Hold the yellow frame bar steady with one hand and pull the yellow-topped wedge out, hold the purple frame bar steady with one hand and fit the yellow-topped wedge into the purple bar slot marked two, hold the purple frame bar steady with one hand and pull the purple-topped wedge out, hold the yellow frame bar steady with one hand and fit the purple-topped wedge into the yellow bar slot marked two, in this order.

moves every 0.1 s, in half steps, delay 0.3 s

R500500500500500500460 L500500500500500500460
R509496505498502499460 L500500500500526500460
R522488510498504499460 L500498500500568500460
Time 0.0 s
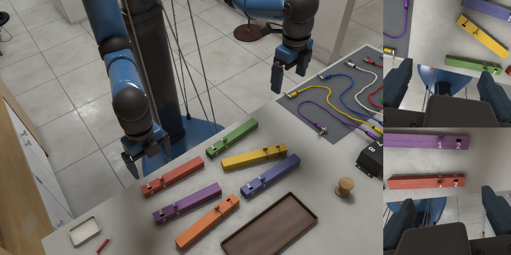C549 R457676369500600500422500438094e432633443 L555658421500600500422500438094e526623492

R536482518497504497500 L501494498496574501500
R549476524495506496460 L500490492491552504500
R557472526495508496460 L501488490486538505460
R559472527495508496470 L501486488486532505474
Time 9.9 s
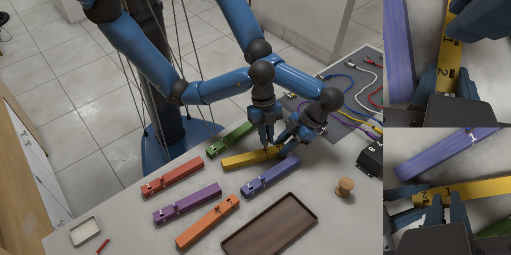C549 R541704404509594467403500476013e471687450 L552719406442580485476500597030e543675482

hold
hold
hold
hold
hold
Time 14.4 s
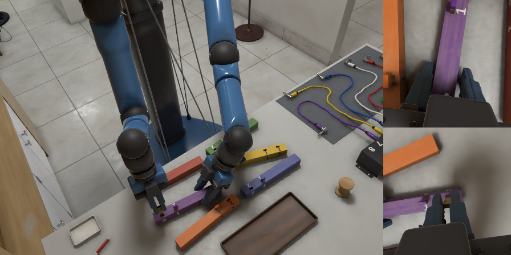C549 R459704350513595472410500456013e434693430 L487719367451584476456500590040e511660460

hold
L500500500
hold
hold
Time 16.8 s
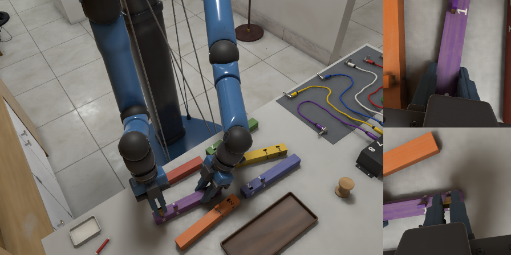C549 R459707350514595471410500456013e433694432 L487719367451584477456500590029e511658459

R501494498
hold
hold
R500504500
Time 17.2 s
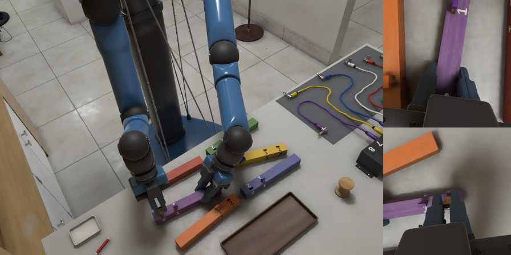C549 R459706350513595472410500456013e433694431 L487719367451584476456500590029e511659460

R498506499
R498510499
R500514500
hold
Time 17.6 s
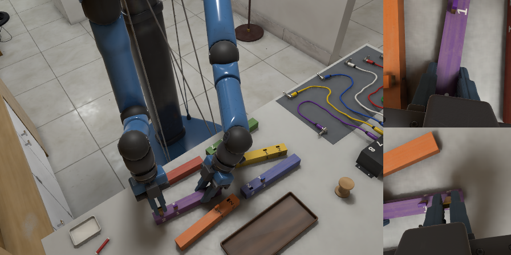C549 R459706350513595472410500456013e433694431 L487719367451584477456500590029e511659460

hold
hold
R501514498
R501528498
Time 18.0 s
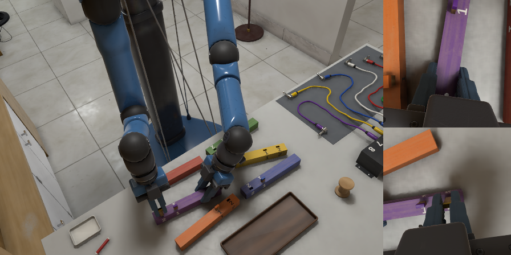C549 R459708350513595472410500456013e433694432 L487719367451584477456500590029e511659460

R500528500
R500522500500500500510
R501512498500500500508
R501504498
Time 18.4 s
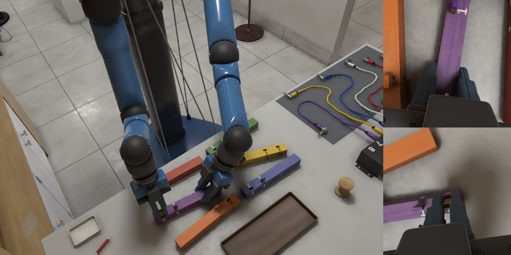C549 R459712350513595472410500456013e433695434 L487719367451584476456500590029e511659460

hold
hold
hold
R501498498
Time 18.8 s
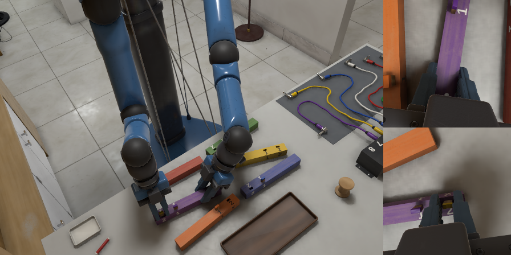C549 R459714350513595472410500456023e432695435 L487719367451584476456500590029e511659459

R504482495
R505466489
R505474491
hold
hold
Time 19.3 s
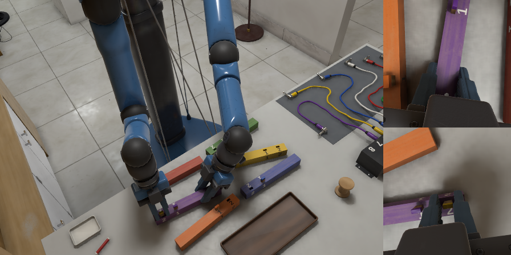C549 R459712350513595472410500456021e433695434 L487719367451584476456500590029e511659460

R501500498500500500479
hold
hold
hold
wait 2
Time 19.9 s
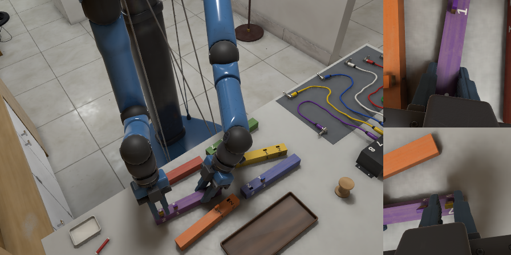C549 R459709348513595472410500456021e433694431 L487719367451584476456500590029e511659460

R500502500
R500512500
R500520500
R501522498
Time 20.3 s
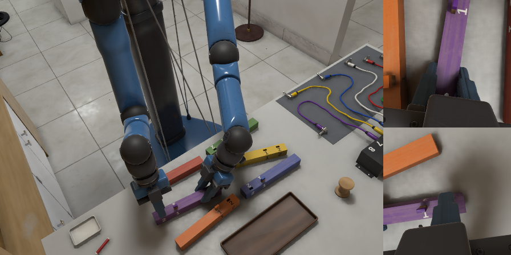C549 R459709348513595472410500456000e433694431 L487719367451584476456500590029e511659460

R498528499
R498528499
R499524498
R499510498
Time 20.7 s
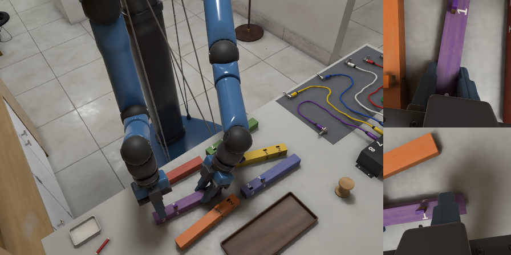C549 R459710349514595471410499456000e433694432 L487719367451584476456500590029e511658459

R501494498503502503520
R501492498
R501494498500500500500 L502508501500500500500
hold
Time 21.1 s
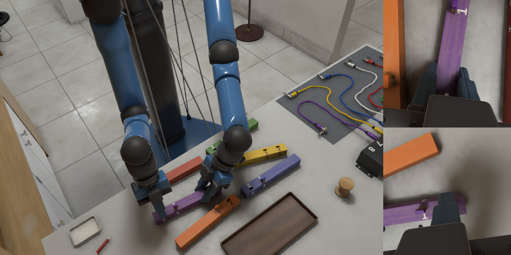C549 R459710349513595472410500456000e433694432 L487719367451584476456500590029e511659460

hold
R500500500 L500508500
R500502500
R497514503
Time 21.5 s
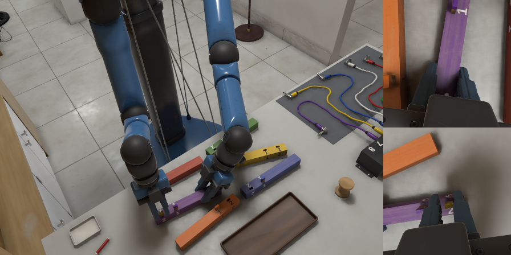C549 R459709349513595472410499457020e433694431 L487719367451584476456500590029e511659460

R495524509
R496520507
R499512502
R501506498
hold
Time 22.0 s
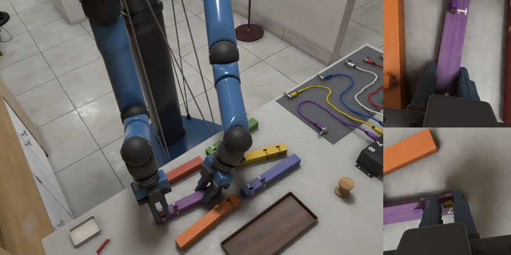C549 R459712350513595472410499457020e433695433 L487719367451584476456500590029e511659460

hold
R501502498500500500480
hold
hold
R500500500
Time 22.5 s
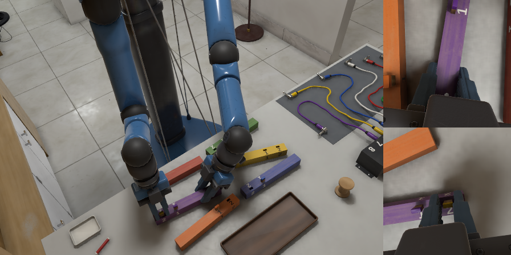C549 R459713350513595472410499457020e433695434 L487719367451584476456500590029e511659460

hold
R500498500
R500496500
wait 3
R500500500500500500510
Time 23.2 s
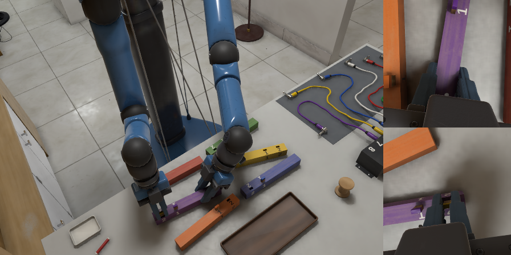C549 R459713350513595472410499457013e433695434 L487719367451584476457500590029e511659460

R500502500500500500514
hold
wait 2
R501498498
R501480498
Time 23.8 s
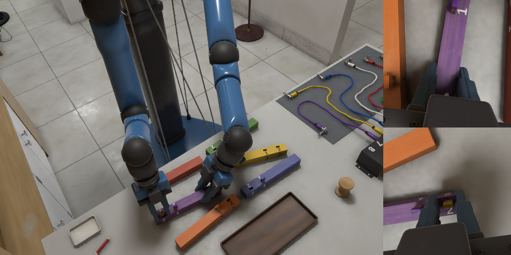C549 R459713350513595472410499457027e433695435 L487719367451584476456500590029e511659460

R502462501498500499500
R517466505489500495500
R532482511482500491500
R538494512478500488500
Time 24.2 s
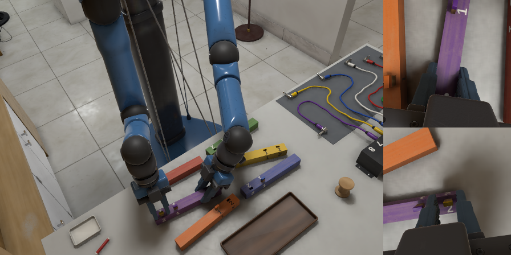C549 R459710350513595471410499457027e433695434 L487719367451584476456500590029e511659460

R538500512476500487500
R530504510480498488500
R521508508488498492500
R512524503493500496500
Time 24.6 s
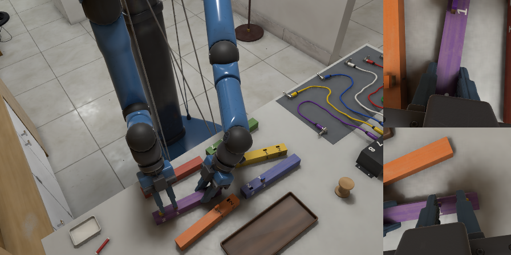C549 R465706352519589458410499457027e433697439 L487719367451584476456500590029e511659460

R504534499
R501530498
R500518500
R500508500
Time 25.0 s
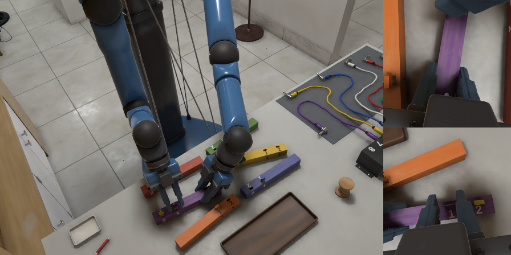C549 R469710354524584451410500456027e431700447 L487719367451584476456500590029e511659460

hold
hold
R500500500500500500473
hold
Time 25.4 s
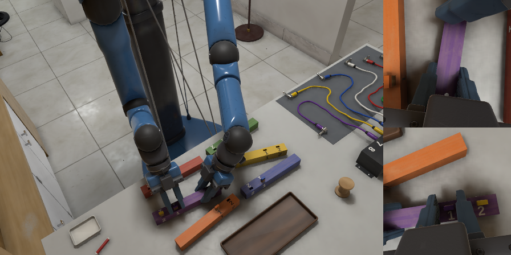C549 R469713354524584451410500456027e431700449 L487719367451584476456500590029e511659460

hold
R501500498
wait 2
L499510502
L499520502
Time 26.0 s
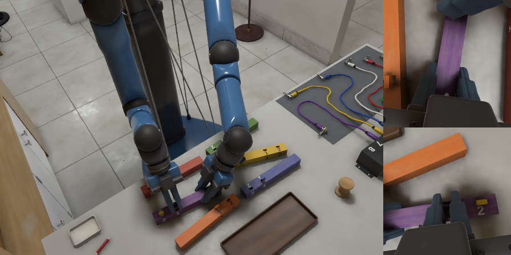C549 R469713354524584451410500456013e430700449 L487719367451584476456500590029e511659460

R501498498 L499532502
R501492498 L499534502
R502484499
R502476499
R501480498
R501478496 L502528501
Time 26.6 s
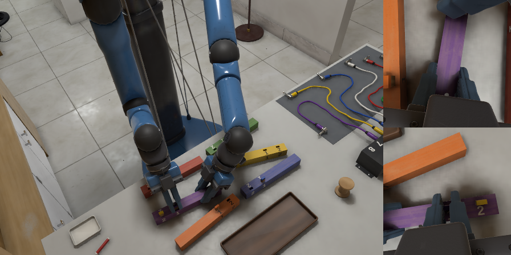C549 R469713354524584451410500457013e431700449 L487719367450583476457500590029e512658459

R501476496 L502524501
R502478494 L502512501
R502482494 L502500501
R501490498 L502498501
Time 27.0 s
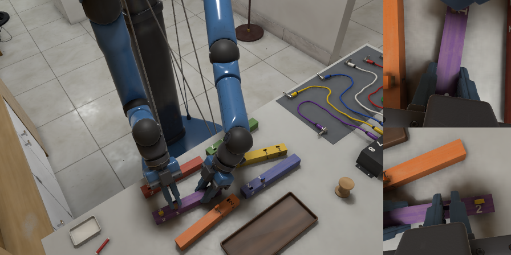C549 R469707354524584450410500456012e431700447 L487719367450583476457500590030e512657459

L499498502
hold
hold
R500500500 L500500500
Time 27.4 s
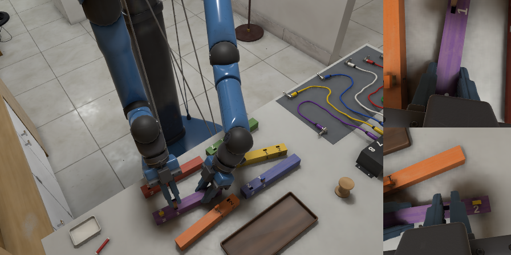C549 R469703353524584451410500456012e432699445 L487719366451584476457500590030e512660460

L500500500
L500500500500500500510
hold
hold
